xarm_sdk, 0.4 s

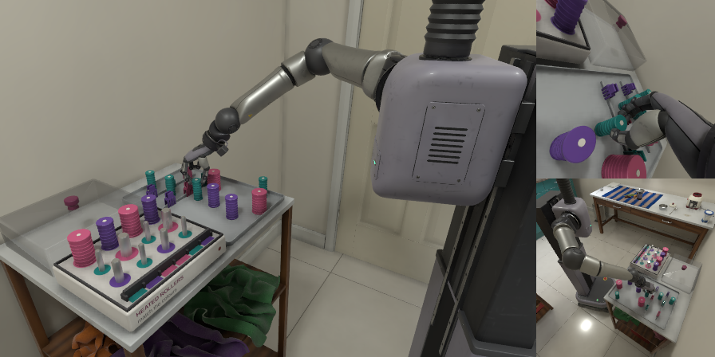R 572 -277 67, 0 0 -100, 99 13 0, 21, tips 13 23 104, 20 57 105, 5 57 105, -8 34 54. Base. Camera 201 563 521, 17 -88 -45, -98 -19 1
arm.set_servo_cartesian([572.3, -276.6, 66.6, 179.9, 0.1, 97.5])
arm.set_gripper_position(223)
arm.move_thumb(12.7, 23.2, 104.0)
arm.move_index(19.7, 57.0, 105.1)
arm.move_middle(5.4, 57.1, 105.2)
arm.move_ring(-8.2, 33.8, 53.7)
base.move(0.0, 0.0, 0.0)

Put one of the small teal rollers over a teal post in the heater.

arm.set_servo_cartesian([572.4, -276.8, 77.6, 179.9, 0.1, 97.5])
arm.set_gripper_position(63)
arm.move_thumb(13.9, 34.0, 101.0)
arm.move_index(18.9, 49.9, 104.1)
arm.move_middle(5.4, 49.9, 103.0)
arm.move_ring(-8.2, 33.8, 50.2)
base.move(-0.1, 0.1, 0.0)
